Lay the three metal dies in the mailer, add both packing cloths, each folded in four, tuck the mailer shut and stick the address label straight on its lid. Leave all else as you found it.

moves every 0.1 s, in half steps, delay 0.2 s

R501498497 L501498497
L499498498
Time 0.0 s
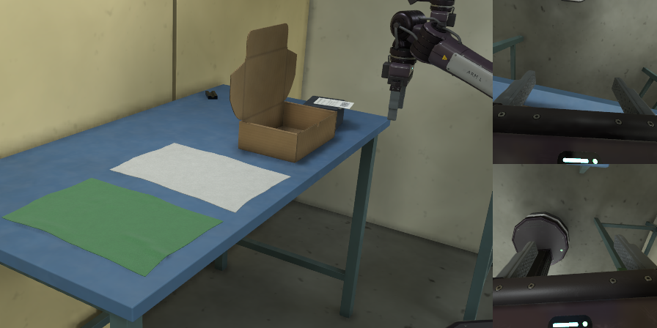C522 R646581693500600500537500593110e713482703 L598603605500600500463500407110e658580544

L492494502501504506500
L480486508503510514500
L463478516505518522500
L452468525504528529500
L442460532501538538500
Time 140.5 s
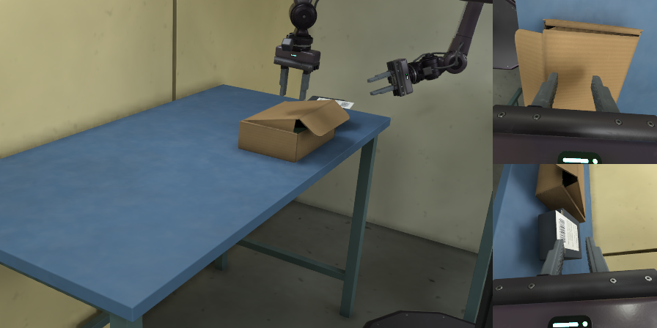C522 R602610698409527469468406512030e680518706 L533602631497600503414496551047e539500565

L461474468
L489490488500500500500
hold
L502500499
hold
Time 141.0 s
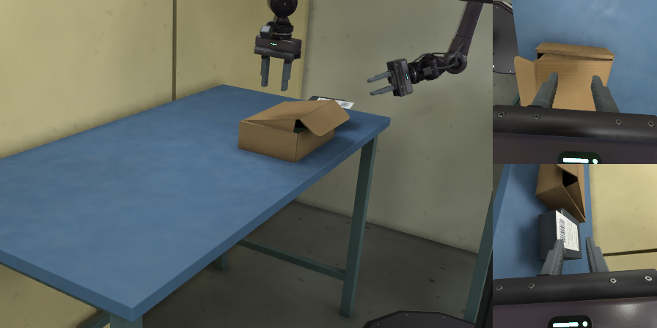C522 R602610698409527469468406512030e680518706 L522596624498600501414498551047e536494557

hold
L498500496
R502498495 L496502497
L496502497
hold
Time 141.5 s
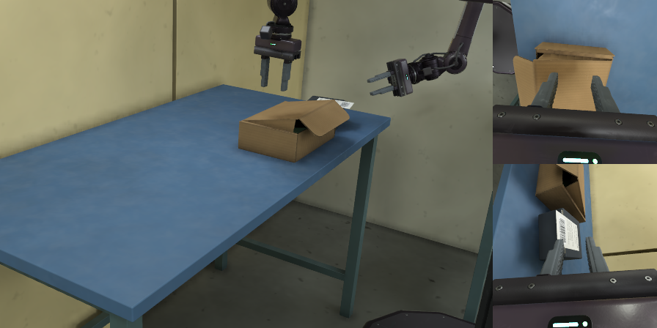C522 R602610698409527469468406513030e680518706 L522596624498600501414498551047e536495557

hold
L541510506506500512540
L580518515515500524540
L598520520518500527540
L596518521518500527540
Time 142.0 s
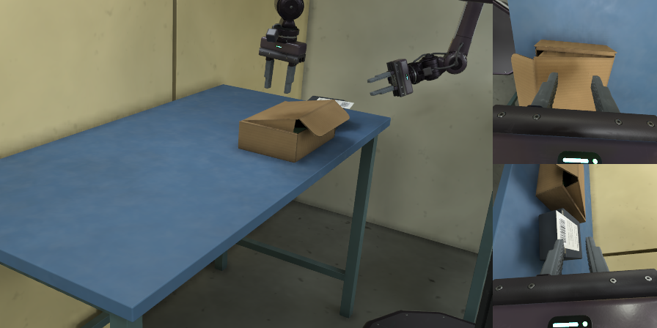C522 R602610698409527469468406513030e680518706 L527598625492600504415491551047e536495556

L596520521516500528540e512528532
R499498498 L593520520516500528540e517530547
L591520521516500528534e523536558
L588520518515500526500
L565524518514500522500
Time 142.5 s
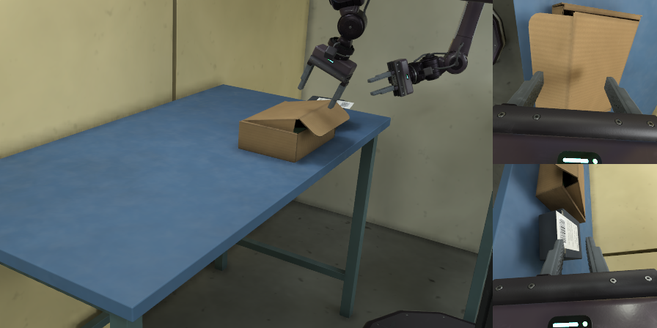C522 R602610697409527469468406513030e680518706 L553603632466592520421461547087e539503560

L539532518510500515500
L502540517505500509500
L477546516
L468548516
L470544515
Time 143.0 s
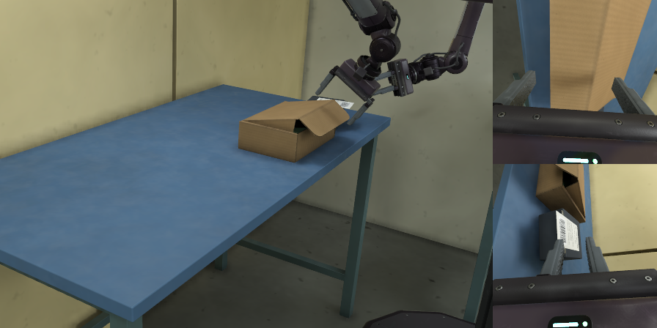C522 R603610697409527469468406513030e680518706 L563613637453584527428445543110e547513573

L475520513501502497500e501490511
L480494510500502496500
L482480509497500495500
L483482506495500491500
L481484507495500491500
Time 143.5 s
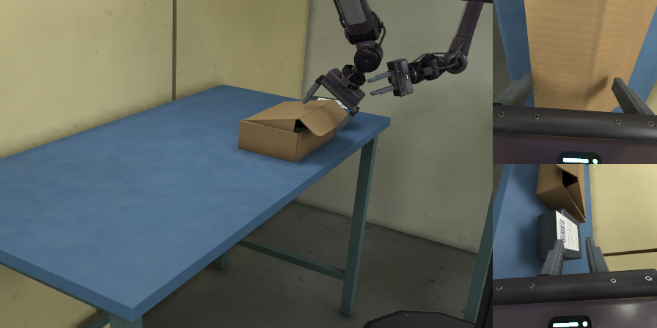C522 R602610698409527469468406513030e680518706 L556619642455585527427447544110e548512575

L480488508495500491500
L480490510495500491500
L479492511493500490500
L480494513492500488500
L479498511494500488500
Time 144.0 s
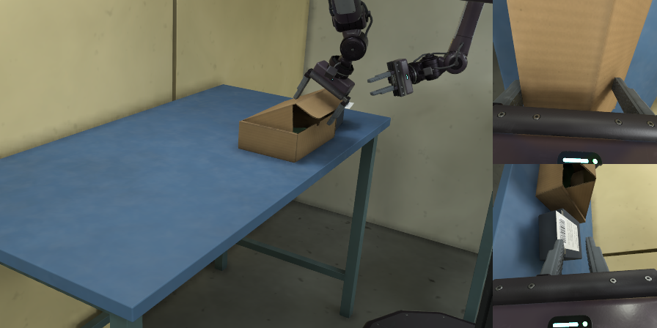C522 R602610697409527469468406513030e680518706 L551615645462590523423456546110e546509574

L479506511493500486500
L476512510489500483500
L479516506487500480500
L481522503486500478500
L492524497487500480500
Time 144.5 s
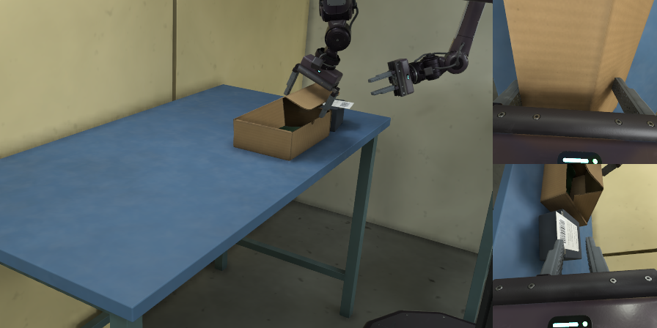C522 R603610697409527469468406512030e680518706 L545613649469593519420463548110e546507576

hold
hold
hold
hold
L503516489493500490500
L503506489498500496500e499494503
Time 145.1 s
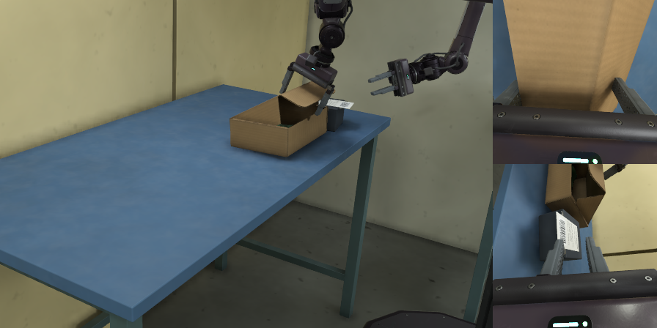C522 R603610697409527469468406512030e680518706 L543613651471594518419466548110e547507577

L500494491502500504500e495488498
L500480491505500509500
R504496495502500499500 L503472492505500511500
R504496495 L502466495508500512500
L499462498508500512500
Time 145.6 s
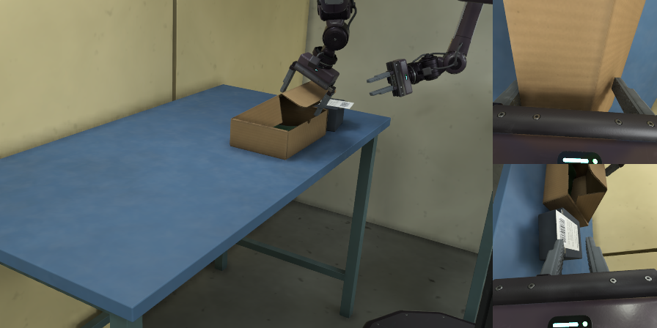C522 R602610698409527469468406513030e680518706 L542611650464591521422459547110e545505576

L496462502506500512500
L491464505505500511500
L489464505507500510500
L487464505507500510500
L488464504505500511500
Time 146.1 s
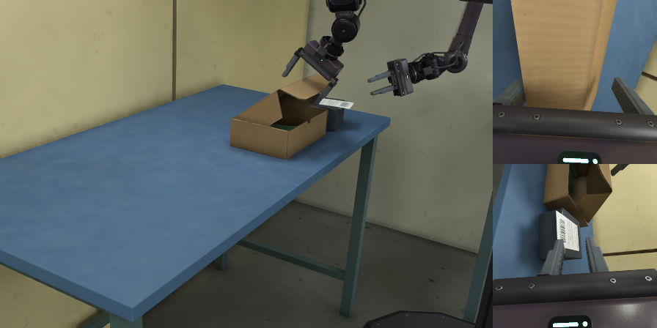C522 R602610698409527469468406512030e680517707 L542602651454585527427447543110e543502574

L488466504505500509500e498480505
L491472505504500507500
L495484503
hold
hold
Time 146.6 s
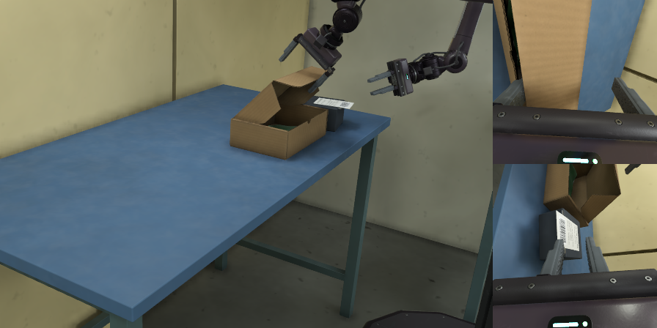C522 R602610698409527469468406512030e680517706 L538593652447579531432439541110e542497574

R486496489487510500500 L503484496495500489500
R471496483474520502500 L507468492488500477500
R465496480471524501500 L509462491484500472500
R467498479470524499500 L509462491484500472500
R468498481469524500500 L510460493484500472500
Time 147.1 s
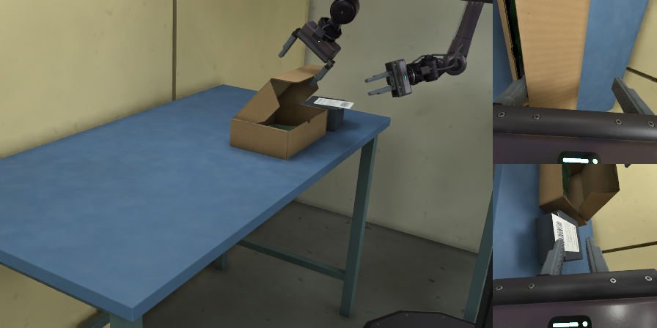C522 R599610696407524473470408524030e680519705 L539589653454584528428446543110e541495572

R468498481470524502500 L509460491484500472500
R469498482471524501500 L510460493484500472500
R468498481471522501500 L510466493485500474460
R466498482471522501500 L507488496490500485460
R468498481470524499500 L500514500497500495460
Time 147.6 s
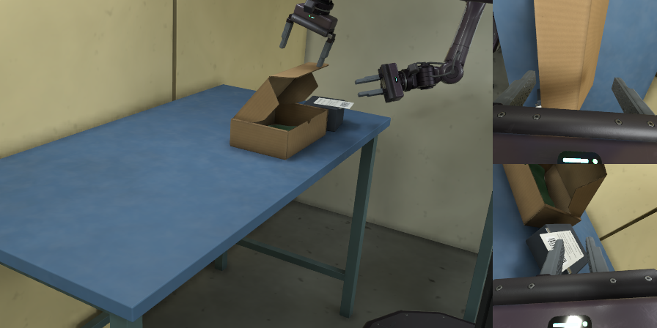C522 R591610692403518487478418552030e679525702 L540580651475596515418471549110e541490573

R469498482469524500500 L498528501
R468498481470524502500 L496526502500500500460
R469500482471522501500 L498516501501500502469
R470500481470522499500e482518487
R469500480470524499500e479520486
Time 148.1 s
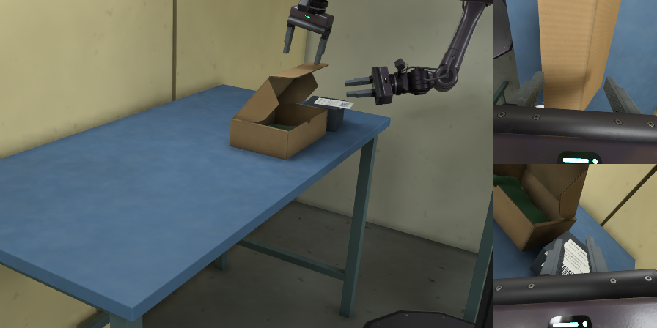C522 R581610687402516506495439579030e677531698 L541581652485599509416483551078e542491575

R469500480471524501500
R471500479471524501500
R473500478472522503500
R472500476477524512500
R474500475480526519500
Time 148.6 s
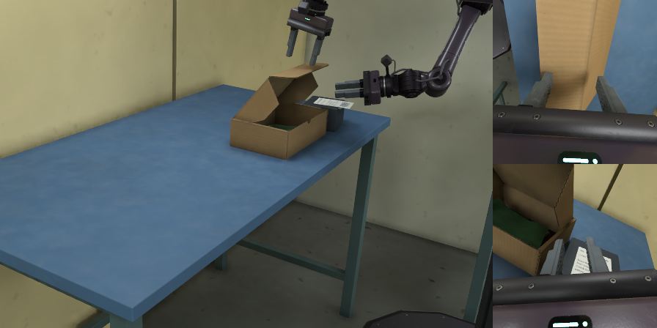C522 R572610682405520523514463592030e673537694 L541582652485598509416482551062e542492575

R476500472482524523500
R476500472482524523500
R478500471482526523500
R481500472483524520500e473542417
R488500481490514512500e487526444
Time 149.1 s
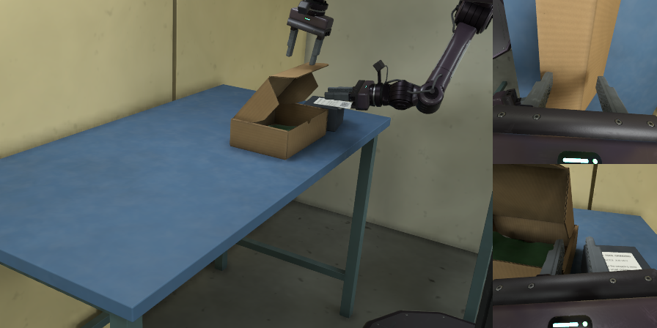C522 R565611677408512538537484592030e667550679 L541582652484598509416482551062e542492576

R497500495497506504500
hold
hold
hold
hold
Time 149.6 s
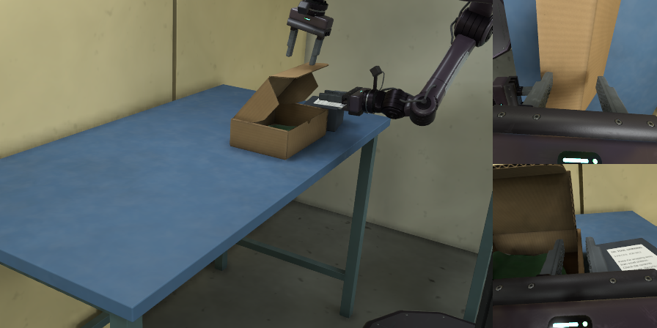C522 R562611672414506551551498586030e664555667 L541582652485598510416482551062e542492576

hold
R502498499
L504498498
hold
L502498499
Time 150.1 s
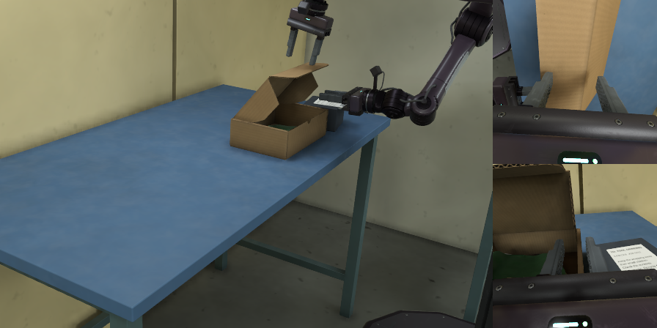C522 R562611673414506551550498586030e664555667 L541582652485598510416482551062e542492576

R497498499
R481496507498500496500
R464492518495500496500
R458494524495500496500 L501498497
R460498523
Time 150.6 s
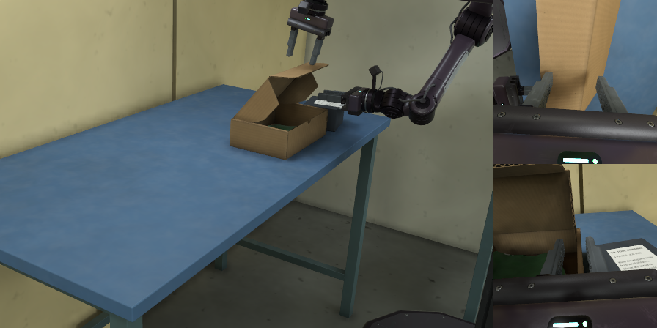C522 R560611673414507550550498586030e663555668 L541582652484598510416482551062e543492576

R462500522499502498500
R465502520
R478500509
R494498501
hold
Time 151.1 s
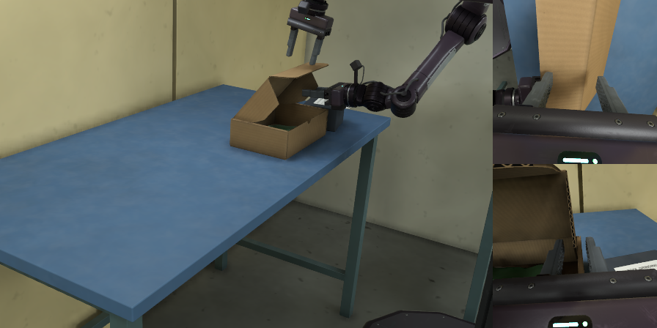C522 R549611680415510551551499586030e657554668 L541582652485598509416482551062e542492576

R504498498498500501470
hold
hold
hold
hold
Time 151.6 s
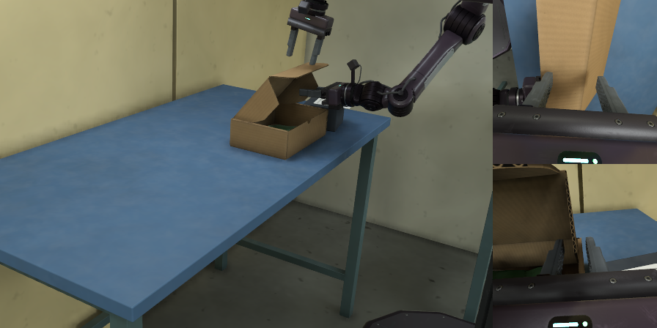C522 R548611681415510551551500586030e657554668 L541582652484598510416482551062e542492576

hold
hold
hold
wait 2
R504502498503502505500 L501522497499500498500
R504506495503504510500 L499546498e508518512
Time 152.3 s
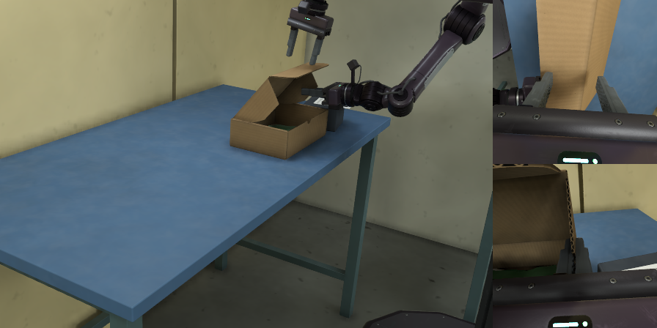C522 R548611680414510551551500586002e657554668 L541582652485598510416482551062e542492576

L499556498
R501498497501502502500 L496552502
L491546505
L486540507
L484534508
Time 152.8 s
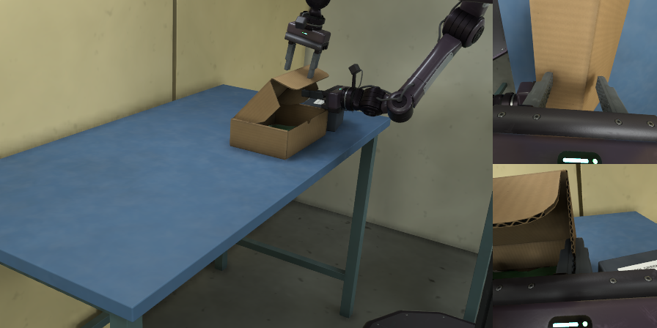C522 R548612680415505552552501585002e655555664 L540593652485599509415483551061e544497578

L486528507
L493516504
hold
hold
hold
